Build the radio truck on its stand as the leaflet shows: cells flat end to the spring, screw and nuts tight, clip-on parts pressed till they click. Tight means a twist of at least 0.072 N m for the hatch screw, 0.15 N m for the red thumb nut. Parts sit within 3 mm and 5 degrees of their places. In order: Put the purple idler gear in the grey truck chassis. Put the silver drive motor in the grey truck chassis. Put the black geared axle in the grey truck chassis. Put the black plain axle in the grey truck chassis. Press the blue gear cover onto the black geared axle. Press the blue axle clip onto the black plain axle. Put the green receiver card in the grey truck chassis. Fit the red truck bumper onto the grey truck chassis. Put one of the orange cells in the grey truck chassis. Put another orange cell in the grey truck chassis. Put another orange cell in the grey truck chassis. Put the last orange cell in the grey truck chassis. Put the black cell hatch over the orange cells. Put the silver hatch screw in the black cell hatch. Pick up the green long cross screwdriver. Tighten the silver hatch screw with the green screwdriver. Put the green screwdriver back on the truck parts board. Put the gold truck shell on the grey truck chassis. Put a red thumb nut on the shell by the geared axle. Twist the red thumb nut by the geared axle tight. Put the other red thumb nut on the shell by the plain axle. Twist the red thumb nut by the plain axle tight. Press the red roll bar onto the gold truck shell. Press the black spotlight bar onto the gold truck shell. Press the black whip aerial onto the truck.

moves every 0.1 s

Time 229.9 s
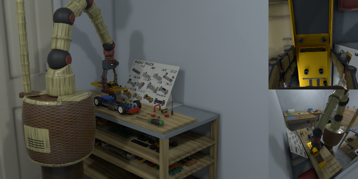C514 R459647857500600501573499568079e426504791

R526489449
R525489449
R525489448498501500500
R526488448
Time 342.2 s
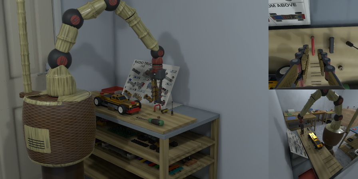C514 R534650784500600500569500427022e466505756

R499512500
R499517500
R500516500500501499500
R499514499
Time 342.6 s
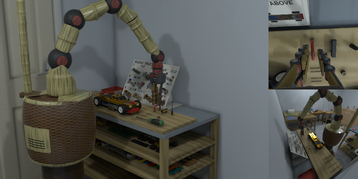C514 R535657784500600499568499427022e469509758

R498510499
R498505499
hold
R499498500
R499498500500500500478
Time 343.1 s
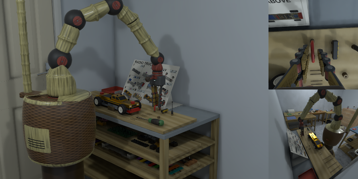C514 R534660784500600499568499427022e470511758

hold
hold
hold
hold
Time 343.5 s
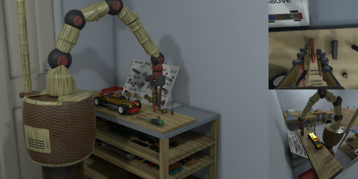C514 R535660784500600499568499427011e470511758

hold
hold
hold
hold
